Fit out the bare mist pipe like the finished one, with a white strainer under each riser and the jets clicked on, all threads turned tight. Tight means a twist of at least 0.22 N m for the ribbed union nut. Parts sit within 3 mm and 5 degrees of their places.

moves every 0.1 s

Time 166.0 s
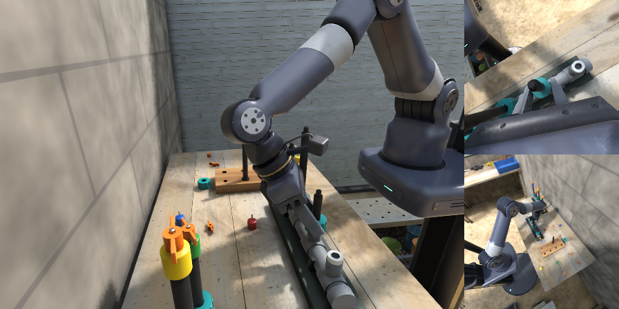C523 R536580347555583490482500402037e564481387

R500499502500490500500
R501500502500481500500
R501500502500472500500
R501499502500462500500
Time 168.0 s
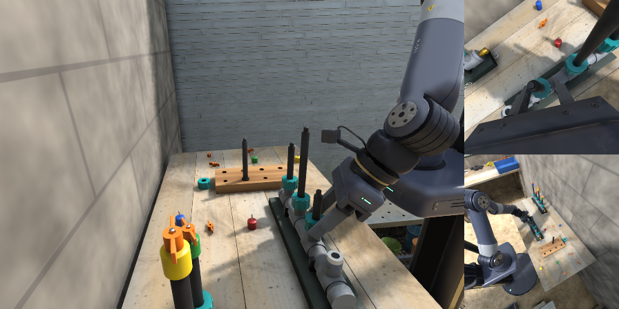C523 R534580348446583512520499598049e596462382

R501500500499487500479
R500499501499498500500
R500499501500507500500
R500499502500518500500
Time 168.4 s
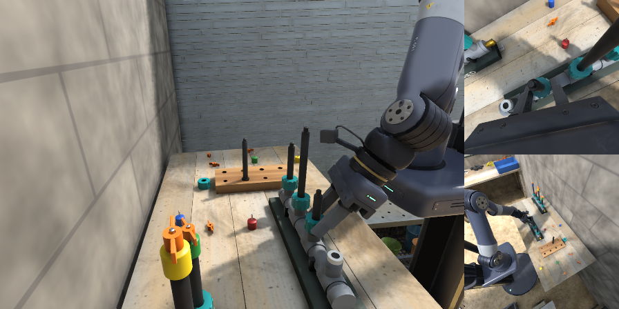C523 R534580348445583508514499599037e596462383

R500499502500526500500
R500499503500534500500
R500499503500538500500
R500499503500540500500
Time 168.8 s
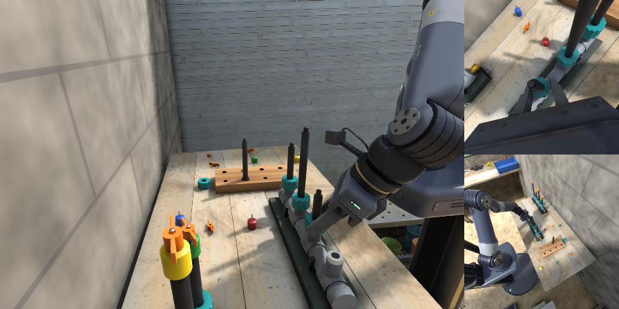C523 R534580348455583532556499583037e593467376

R500499503500540500500
R501499503500540500500
R501499502500540500500
R501499502500540500500
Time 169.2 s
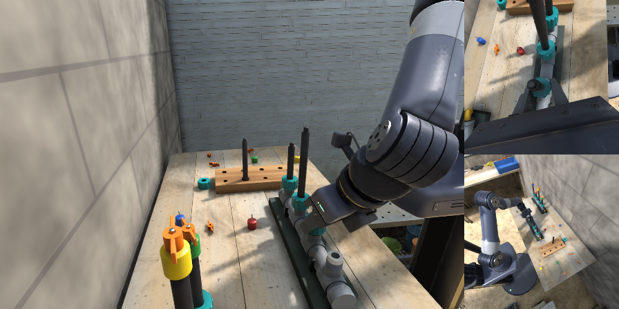C523 R535580349480583552593499537037e586475370

R501499502500540500500
R501499502500540500500
R501499502500540500500
R502499502500540500500
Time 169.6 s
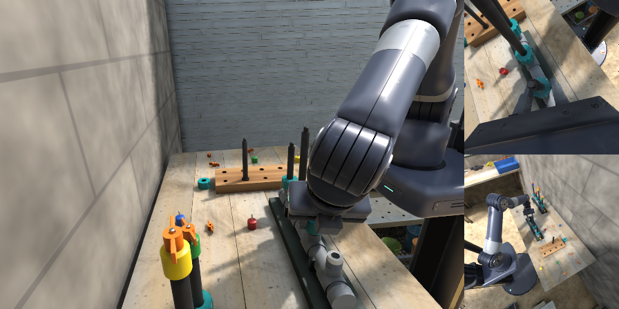C523 R535580349512583555598499479037e576483369

R502499501500540500500
R502499501500541500500
R502499501500540500500
R501499501500540500500
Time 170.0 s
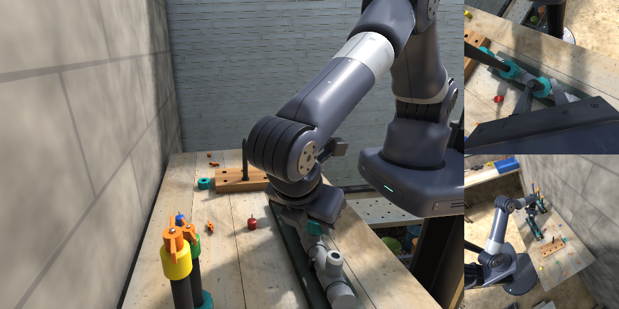C523 R536580348541583539569500428037e568487373

R501499501500540500500
R501499500500540500500
R501499500500539500500
R501499500500535500500
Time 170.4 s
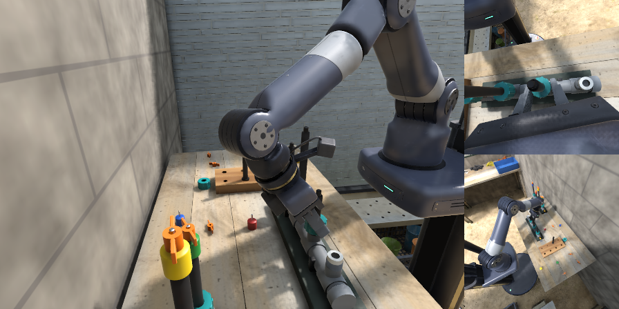C523 R536580348555583510518500402037e564485381

R501499500500531500500
R501499501500522500500
R500499501500513500512
R501499501500502500500
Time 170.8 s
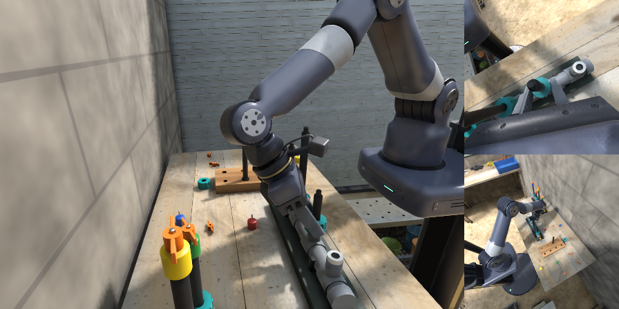C523 R536580348555583491484500401038e564481387

R501499502500492500500
R501499501500481500500
R501500502500472500500
R501500502500462500500
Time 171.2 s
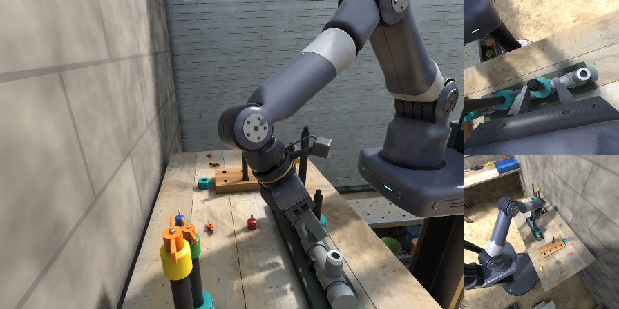C523 R536580348556583506510500400049e564484383

R500499502500455500500
R500499502500451500500
R500499503500450500500
R499499503500450500500
